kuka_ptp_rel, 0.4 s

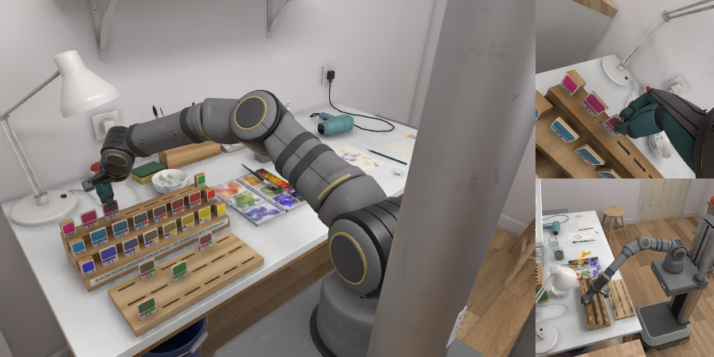R joints 11 67 46 61 -77 38 48, 684 126 123, 2 -3 -100, 100 5 2, 0, tips 13 34 105, 17 46 105, 4 46 105. Torso joints 563. Base. Camera -129 366 634, 64 -59 -49, -67 -75 2

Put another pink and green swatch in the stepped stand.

PTP_REL {A1 -0.03, A2 0.16, A3 -0.13, A4 -0.11, A5 -0.02, A6 -0.15, A7 -0.01}
GRIP(0.2)
SET_thumb({thumb_x -0.8, thumb_y -13.1, thumb_z 4.6})
SET_index({index_x -0.5, index_y 7.5, index_z 2.4})
SET_middle({middle_x -0.2, middle_y 5.4, middle_z 2.0})
